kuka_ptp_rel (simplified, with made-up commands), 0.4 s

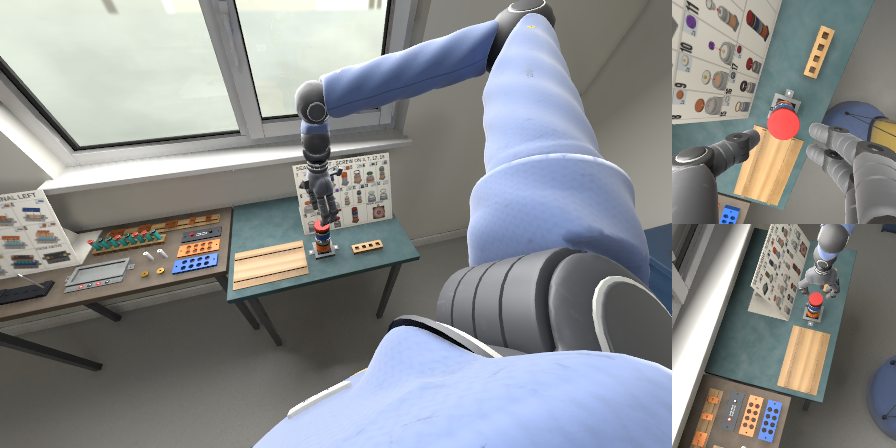R joints 117 55 -121 124 -74 7 -19, 619 -332 221, 0 0 -100, -100 8 0, 62, tips 0 -43 177, 15 42 178, -15 42 178. Torso joints 661. Head -35 46. Camera 122 -53 758, 57 -39 -72, -57 -82 0

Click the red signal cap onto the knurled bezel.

PTP_REL {A1 1.08, A2 -0.44, A3 -0.53, A4 -0.11, A5 -0.18, A6 0.99, A7 -27.89}
GRIP(62.1)
